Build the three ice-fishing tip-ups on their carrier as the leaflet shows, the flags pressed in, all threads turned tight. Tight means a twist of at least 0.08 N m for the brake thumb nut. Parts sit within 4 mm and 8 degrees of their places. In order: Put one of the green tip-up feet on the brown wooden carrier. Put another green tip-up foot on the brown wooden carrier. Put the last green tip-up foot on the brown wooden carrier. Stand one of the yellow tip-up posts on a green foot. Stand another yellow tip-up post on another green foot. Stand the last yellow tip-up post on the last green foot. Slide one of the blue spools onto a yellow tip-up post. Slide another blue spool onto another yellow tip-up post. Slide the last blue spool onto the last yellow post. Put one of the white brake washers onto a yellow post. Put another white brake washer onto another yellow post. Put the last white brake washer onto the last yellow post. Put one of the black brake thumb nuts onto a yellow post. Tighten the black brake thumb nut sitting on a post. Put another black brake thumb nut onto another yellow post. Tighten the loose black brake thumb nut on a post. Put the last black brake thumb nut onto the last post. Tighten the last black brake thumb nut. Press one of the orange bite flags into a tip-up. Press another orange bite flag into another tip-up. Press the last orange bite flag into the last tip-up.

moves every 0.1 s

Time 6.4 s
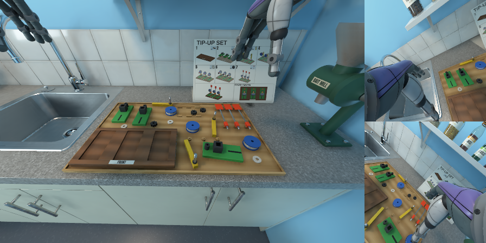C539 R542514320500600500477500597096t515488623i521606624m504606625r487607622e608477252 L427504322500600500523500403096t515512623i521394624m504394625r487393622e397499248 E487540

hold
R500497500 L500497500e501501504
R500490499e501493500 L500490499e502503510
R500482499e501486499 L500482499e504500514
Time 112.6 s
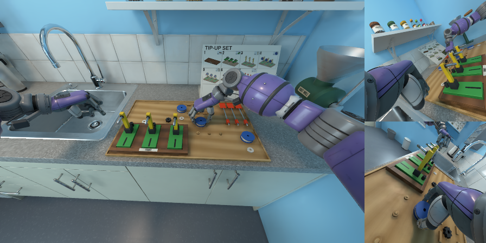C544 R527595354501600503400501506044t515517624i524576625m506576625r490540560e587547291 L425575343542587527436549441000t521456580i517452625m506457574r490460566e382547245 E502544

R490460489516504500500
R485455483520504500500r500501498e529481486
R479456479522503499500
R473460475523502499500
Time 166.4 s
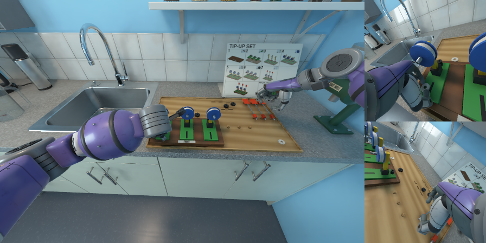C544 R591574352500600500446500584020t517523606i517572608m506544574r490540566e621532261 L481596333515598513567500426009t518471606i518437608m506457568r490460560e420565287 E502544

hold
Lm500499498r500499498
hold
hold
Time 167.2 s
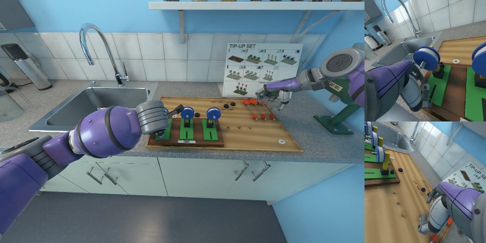C544 R591574352500600500446500584020t517523606i517572608m506544574r490540566e621532261 L479593333515598513567500426009t517470607i518437608m506456565r490458557e418563286 E502544

L466488510501501501500m500500502r500500502
L456491512503502502500r500501502
L456495510508506505500m500500502e461484475
L463498506514510509500
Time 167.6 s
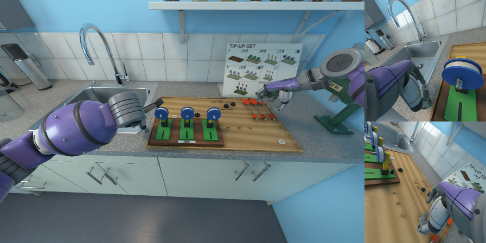C544 R591574352500600500446500584020t517523606i517572608m506544574r490540566e621532261 L462589338512598518564506423009t517471606i518438608m506456567r490459559e405557279 E502544

L472500503518513512500
L478501501519514513500
L481502499519513513500t500498499r500500501
L481504498519513514500t500497498i501504498
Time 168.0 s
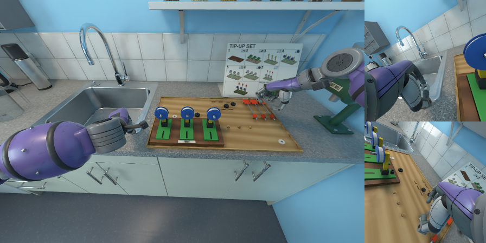C544 R591574352500600500446500584020t517523606i517572608m506544574r490540566e621532261 L451589340500590543544539419009t517471606i518438608m506456568r490459559e393554266 E502544

L481505497519512515500i501505498m500500499r500499500
L480505496519512516500t500497498m500500498r500499498
L482505493518511517500
L485506490518511518500m500500498
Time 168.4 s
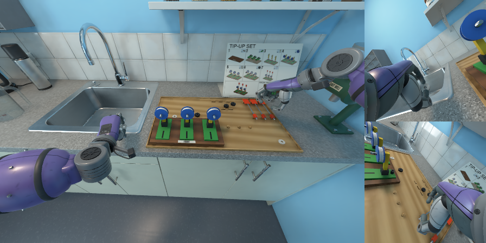C544 R591574352500600500446500584020t517523606i517572608m506544574r490540566e621532261 L442590339489574566517567428009t518470606i518437609m506456566r490458558e387552254 E502544

L496502488518510518500r500500499
L508498487518510519500
L518495488517509520500t499498499e504509502
L522494490516509520500m500500501
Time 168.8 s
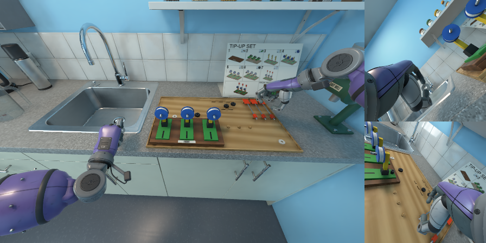C544 R591574352500600500446500584020t517523606i517572608m506544574r490540566e621532261 L444590334483551585486584447009t517470607i518437609m506456565r490458557e386555251 E502544

L525492492515508521500
L525492494514508522500t500497498r500500501
L526491495513508523500
L526491495511508524500m500500499r499500500
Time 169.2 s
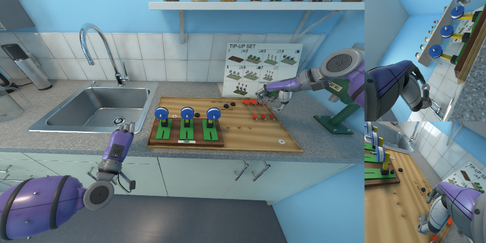C544 R591574352500600500446500584020t517523606i517572608m506544574r490540566e621532261 L453586332481529594457584466009t517470607i518437609m506456566r490458558e389559253 E502544

L528490495510508525500r500500499
L528490496508508525500
L528489498506508524500e500493508
L528489499503508525500e499490509
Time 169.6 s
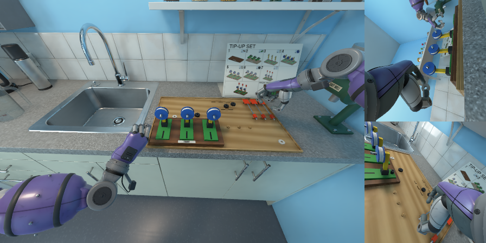C544 R591574352500600500446500584020t517523606i517572608m506544574r490540566e621532261 L467580330486507599423562485009t517470607i518437609m506456565r490458557e390559256 E502544

L527489501501509525500e498488508
L527488502499510525500e498486508
L526487506496511525500
L523489510494511523500
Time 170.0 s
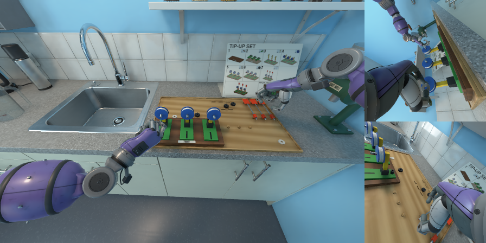C544 R591574352500600500446500584020t517523606i517572608m506544574r490540566e621532261 L478576331496504600406533495009t517470607i518437609m506456565r490458557e389553260 E502544

L517491511495509518500
L510494510496507512500
L504497506497504507500
Lt499498498i500504498m500500501r500500501
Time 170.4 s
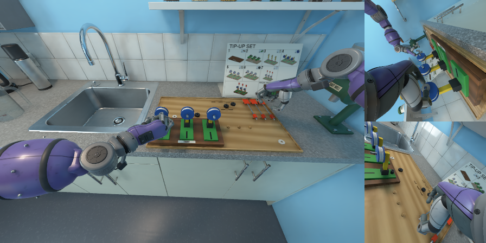C544 R591574352500600500446500584020t517523606i517572608m506544574r490540566e621532261 L485572335507512599401509506009t517470607i518437609m506456565r490458557e390547264 E502544

L500500500m500500502r500500502
Lr500501502
Lm500500502r500501502
L501499501501499500500
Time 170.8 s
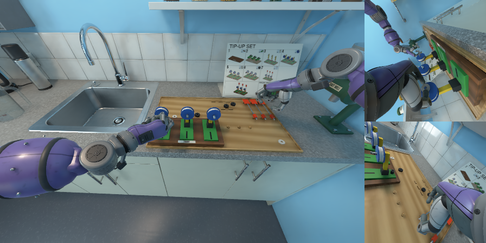C544 R591574352500600500446500584020t517523606i517572608m506544574r490540566e621532261 L485573335507512599401509506009t517470607i518437609m506456567r490459559e390547264 E502544

L502499501502497500500
L502500501502498499500
L501500500
hold
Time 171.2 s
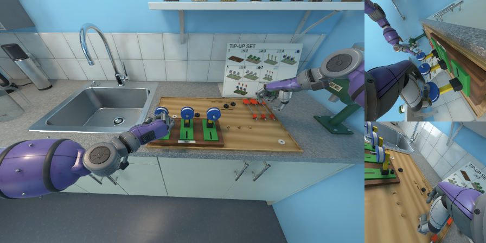C544 R591574352500600500446500584020t517523606i517572608m506544574r490540566e621532261 L485572335505510599401510504009t517470607i518437609m506456567r490459560e391548265 E502544

hold
L500500500500500501500
L500501501
L499501502
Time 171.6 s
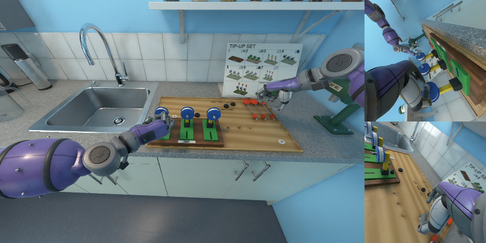C544 R591574352500600500446500584020t517523606i517572608m506544574r490540566e621532261 L485572336505510599400509504009t517470607i518437609m506456567r490459560e391548265 E502544

L499500502501500500500
L500500503
L501500505
L500500506
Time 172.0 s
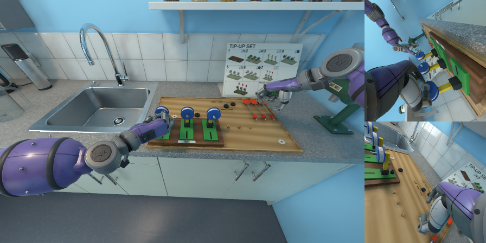C544 R591574352500600500446500584020t517523606i517572608m506544574r490540566e621532261 L485572337505509599400509504009t517470607i518437609m506456567r490459560e391548266 E502544

L500500506
L500500506
L501500505
L501500503
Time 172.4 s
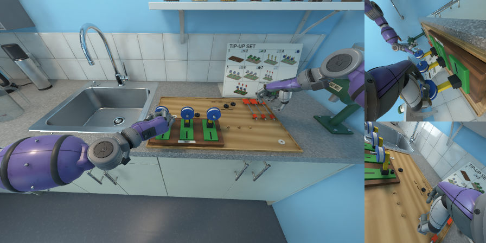C544 R591574352500600500446500584020t517523606i517572608m506544574r490540566e621532261 L485572340505509599400509504009t517470607i518437609m506456567r490459560e392548267 E502544

hold
hold
hold
hold
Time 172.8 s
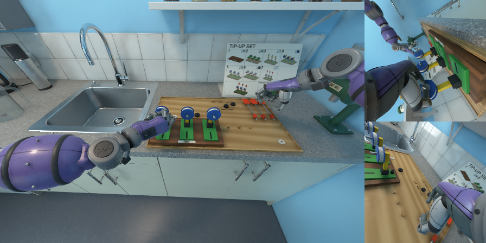C544 R591574352500600500446500584020t517523606i517572608m506544574r490540566e621532261 L485572340505509599400509504009t517470607i518437609m506456567r490459560e392548267 E502544

Lt500499499
Li500502499
Lt500501500i500499500
hold
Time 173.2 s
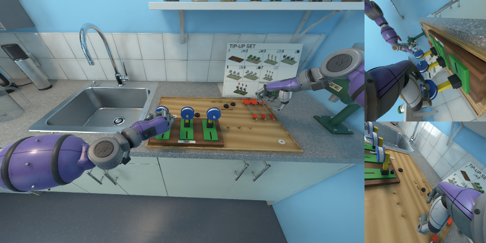C544 R591574352500600500446500584020t517523606i517572608m506544574r490540566e621532261 L485572340505509599400509504009t517471607i518437608m506456568r490459560e392548267 E502544

Lt500502500i500498500
Lt499506501i499494500m500500502r500500502
Lt500506500i499493499m500501504r500501504
L500500499t500501499i500498499m500501505r500501504
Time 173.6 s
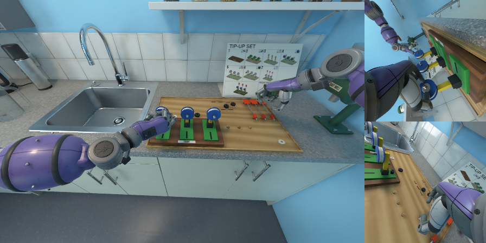C544 R591574352500600500446500584020t517523606i517572608m506544574r490540566e621532261 L485572340505509599400509504018t517477607i517430608m506457571r490460563e392548267 E502544

L500500495t500502499i500497499m500500504r500501503
L500499489499500500500i500498500r500500502
L501496484496500501500
L503492483494499501500m500500501
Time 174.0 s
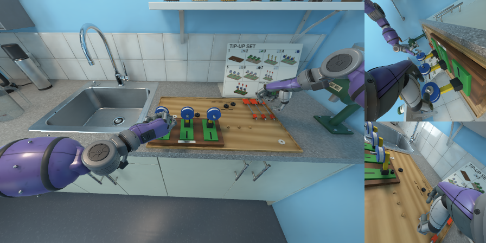C544 R591574352500600500446500584020t517523606i517572608m506544574r490540566e621532261 L486571335504513599400508503020t517478606i517429608m506456574r490460566e391547266 E502544

L508486491491499501500e502484510
L512482501489499501500e507479519
L514481512487498501500e512475525
L514482520485498501500
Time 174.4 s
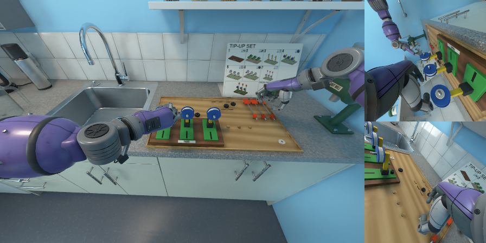C544 R591574352500600500446500584020t517523606i517572608m506544574r490540566e621532261 L490565335502527596400507500020t517478606i517429608m506456574r490460566e393539272 E502544

L510486526484497501500
L505491530482497501500
L498500530482498500500
L492507530481498499500
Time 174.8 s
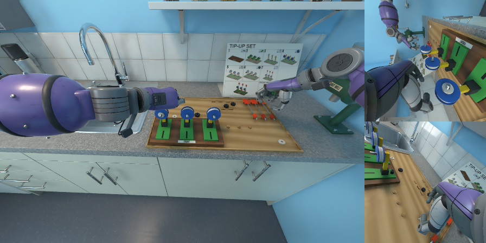C544 R591574352500600500446500584020t517523606i517572608m506544574r490540566e621532261 L491563348498553585400505495020t517478606i517429608m506456574r490460566e399527281 E502544

L488515530479497499500
L488520527478496499500e515473511
L492523524478496498500
L498523521479497498500
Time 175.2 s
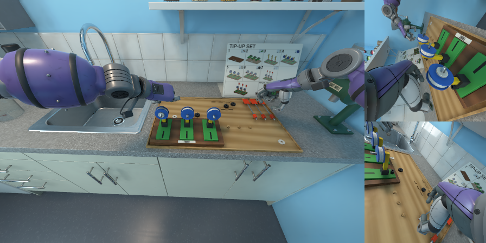C544 R591574352500600500446500584020t517523606i517572608m506544574r490540566e621532261 L487573359495576564401504488020t517478606i517429608m506456574r490460566e405516285 E502544

L504524520479497498500
L509523519479497498500
L512527516477497498500
L513530514475497497500
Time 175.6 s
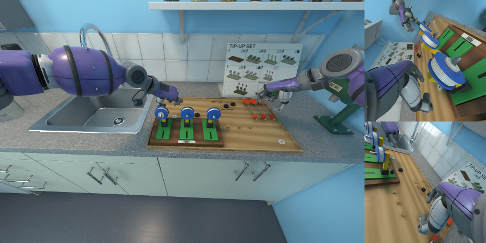C544 R591574352500600500446500584020t517523606i517572608m506544574r490540566e621532261 L491584366495593536401502483020t517478606i517429608m506456574r490460566e418518295 E502544

L512532511475497496500
L509532508476498496500
L505526506480498497500
L502518504486498498500
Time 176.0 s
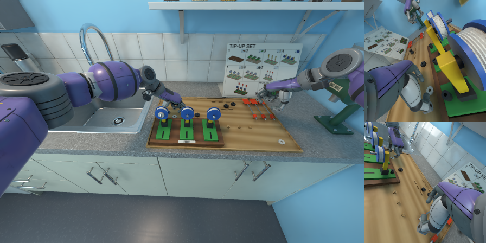C544 R591574352500600500446500584020t517523606i517572608m506544574r490540566e621532261 L495597368500600504402501480020t517478606i517429608m506456574r490460566e433532302 E502544

L500509502493499499500
hold
hold
hold
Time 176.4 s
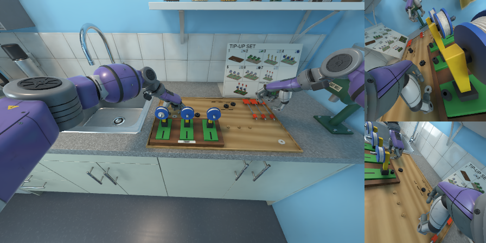C544 R591574352500600500446500584020t517523606i517572608m506544574r490540566e621532261 L495598368500600500402500479020t517478606i517429608m506456574r490460566e437535303 E502544

L500505502
L501510503
L501512502
L500509501
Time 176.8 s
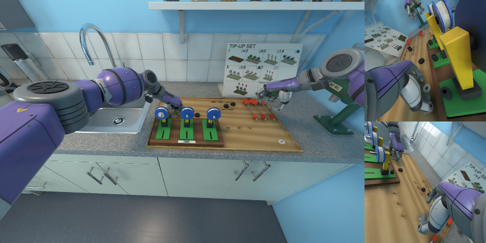C544 R591574352500600500446500584020t517523606i517572608m506544574r490540566e621532261 L495602369500600500402500479020t517478606i517429608m506456574r490460566e439537303 E502544

L500505500
hold
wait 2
L499501500
Lt500497500i500503500
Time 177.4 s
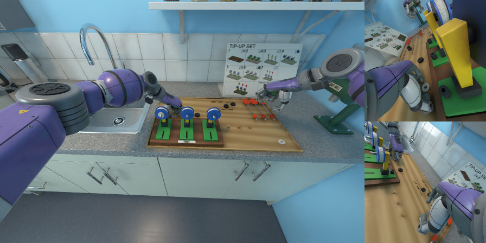C544 R591574352500600500446500584020t517523606i517572608m506544574r490540566e621532261 L495603369500600500402500479020t517478606i517429608m506456574r490460566e439538303 E502544

L500501500t501495500i501505500
hold
Li500505500
Lt500498500i500505500
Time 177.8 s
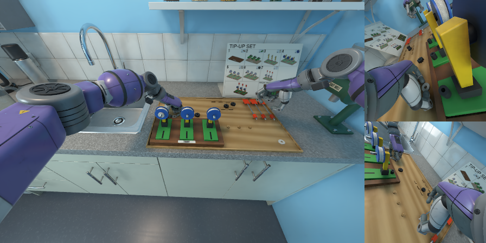C544 R591574352500600500446500584020t517523606i517572608m506544574r490540566e621532261 L495603369500600500402500479012t517473606i517434608m506456574r490460566e439538303 E502544

Li500505500
Lt500498500i501505500
Lt500497500i500505500
Lt500500499i500501500
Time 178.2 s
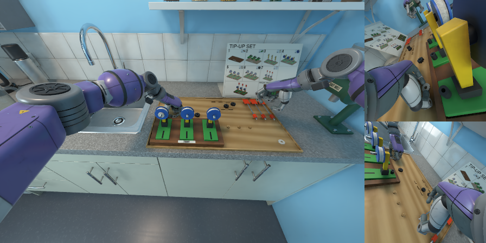C544 R591574352500600500446500584020t517523606i517572608m506544574r490540566e621532261 L495603369500600500402500479009t517472607i518438608m506456574r490460566e439538303 E502544

Lt500497498i500503498m500500498r500500498
Li501503498m500500497r500500497
L500501500t501496499i501504498m500500497r500500497
Lt500497499i501505498m500500497r500500497
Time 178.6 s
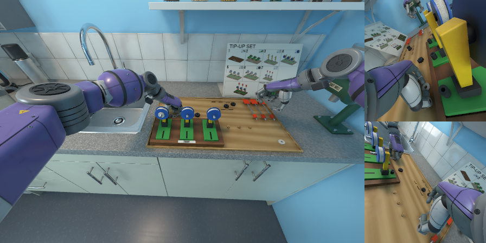C544 R591574352500600500446500584020t517523606i517572608m506544574r490540566e621532261 L495603369500600500402500479009t518471606i518437608m506456571r490460563e439538303 E502544

Lm500500497r500500497
Lm500500497r500500497
L500502500
Lm500500497r500499498
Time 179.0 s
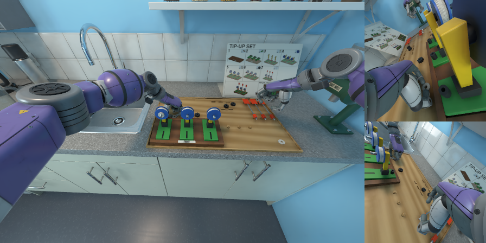C544 R591574352500600500446500584020t517523606i517572608m506544574r490540566e621532261 L495603369500600500402500479008t518470606i518437608m506456568r490460559e439538303 E502544

hold
hold
L500495500501499500500m500499498r500499499
L501486499503499501500
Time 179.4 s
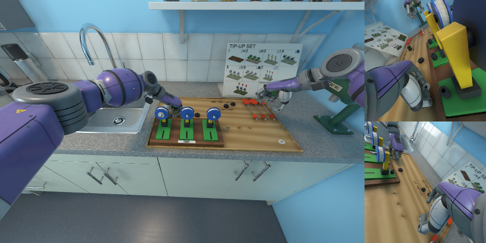C544 R591574352500600500446500584020t517523606i517572608m506544574r490540566e621532261 L495601369500600501402500478009t518470607i518437608m506456565r490458558e438538303 E502544

L502471497510499501500
L504459494517499501500
L507453490522500501500e467456487
L511454486525500501500e474452486
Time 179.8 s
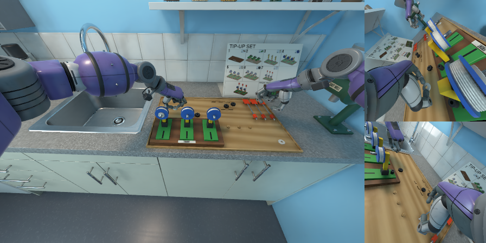C544 R592574352500600500446500584020t517523606i517572608m506544574r490540566e622532261 L497584367498596527403504478009t518470607i518438608m506455564r490458557e426525300 E502544

L514461484524500501500e485450486
L515469481521501501500e494456487
L516474481518501502500e498470491
L517481480516501502500
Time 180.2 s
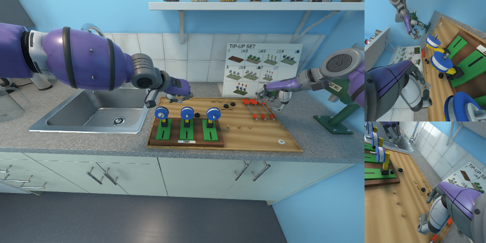C544 R591574352500600500446500584020t517523606i517572608m506544574r490540566e621532261 L503571360496583555402508481009t518470607i518438608m506455564r490458557e422507294 E502544

L521481478518502502500
L524481475522502502500
L527484471525502502500
L530489467527502502500
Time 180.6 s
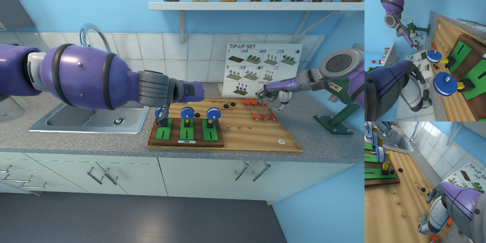C544 R591574352500600500446500584020t517523606i517572608m506544574r490540566e621532261 L512564351496565576401510486009t518470607i518438608m506455564r490458557e420514295 E502544

L532498464528503502500e522530515
L533507464528504502500e530532517
L530517466526504502500e534538515
L528522469526505501500e536542511
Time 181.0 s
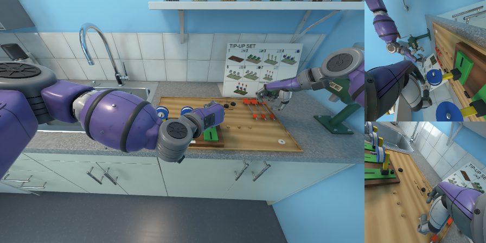C544 R591574352500600500446500584020t517523606i517572608m506544574r490540566e621532261 L527565335500526596401511497009t518470607i518438608m506455564r490458557e432528302 E502544

L523522482522504501500
L518521493518504501500
L512513503513503501500
L506508507509502501500
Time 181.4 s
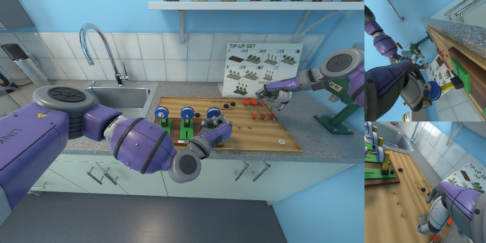C544 R591574352500600500446500584020t517523606i517572608m506544574r490540566e621532261 L534571333504502600401510504009t518470607i518438608m506455564r490458557e441541303 E502544

L502503506505501501500
hold
L500500501
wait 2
L500499499501500500500
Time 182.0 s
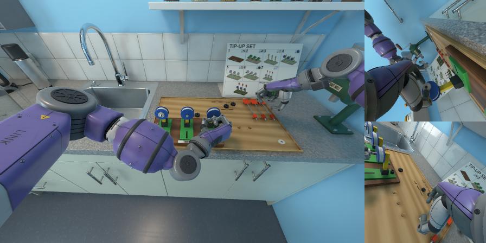C544 R591574352500600500446500584020t517523606i517572608m506544574r490540566e621532261 L534572334505499600401510505009t518470607i518438608m506455564r490458557e442542303 E502544

L501498499
L501499499
hold
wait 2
L500500500501501501500
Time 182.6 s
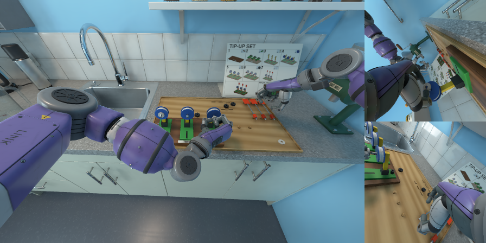C544 R591574352500600500446500584020t517523606i517572608m506544574r490540566e621532261 L535572333505499600401509505009t518470607i518438608m506455564r490458557e442542303 E502544

L499499501
L499499502
L500500503
L501500504e502496501
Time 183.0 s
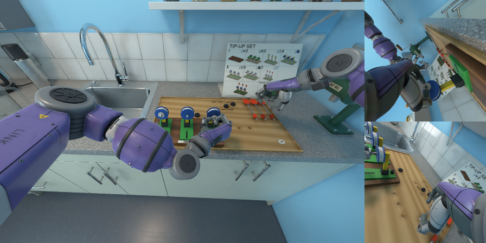C544 R591574352500600500446500584020t517523606i517572608m506544574r490540566e621532261 L535571334506498600401509506009t518470607i518438608m506455564r490458557e441541303 E502544

L501500506
L500500506
L500501506
L500500506
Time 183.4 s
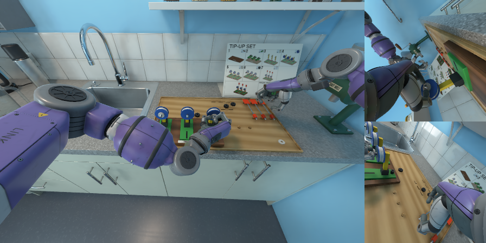C544 R591574352500600500446500584020t517523606i517572608m506544574r490540566e621532261 L535571337506498600401509506009t518470607i518438608m506455564r490458557e442540303 E502544

hold
L500500501
hold
hold
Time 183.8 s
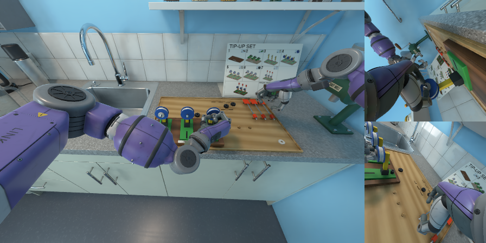C544 R591574352500600500446500584020t517523606i517572608m506544574r490540566e621532261 L535571338506498600401509506009t518470607i518438608m506455564r490458557e442540303 E502544

Lt499497498i500504499
L500500500500499500500t499499499i500502499
Lt500501500i500500499
L500500500500500500500i500499499
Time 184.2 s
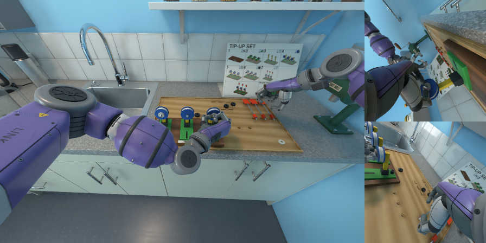C544 R591574352500600500446500584020t517523606i517572608m506544574r490540566e621532261 L535571338505498600401509505009t517471607i518437607m506455564r490458557e442540303 E502544

Lt500502500i500498500
Lt500505500i500494500m500501503r500501502
Lt499507500i499492500m500501505r500501505
R501501499 L500500499m500501507r500501506
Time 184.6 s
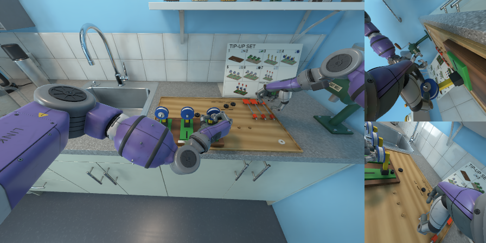C544 R591574352500600500446500584020t517523606i517572608m506544574r490540566e621532261 L535572338505498600401509505018t517477607i517430607m506456568r490459561e442540303 E502544

R506505492500497500500 L499500494m500500506r500501505
R512511483500493500500 L497499490499500499500m500500504r500501504
R520519472500488500500 L491497488496498498500m500500503
R525525465500485500500 L483494489492496497500e488495498
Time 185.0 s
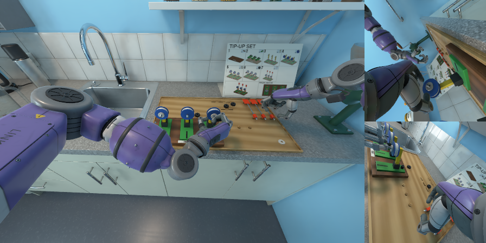C544 R596579345500600501438500578020t517523606i517572608m506544574r490540566e624533255 L533571334504501600401510504020t516478607i517429607m506457573r490460566e440541303 E502544

R527526464500484500500 L471490495487493495500e476489496
R526527465499484500500 L459486502482490492500e464485491
R519527473499486500500 L452486507480489491500e456483486
R514529480499488500500 L448487509478489491500e451480480
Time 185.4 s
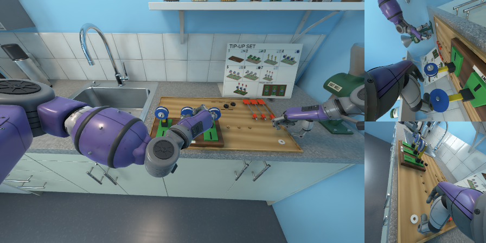C544 R607592330500600500420500560020t517523606i517572608m506544574r490540566e628535245 L513566334492529595403520485020t516478607i517429607m506457574r490460566e426535299 E502544

R508525489500491500500 L448490509478489491500e451480475
R504517496500494500500 L449491509479489491500e454480471
R501510498 L447493510478489490500e454480465
L446496509478489490500e456483461
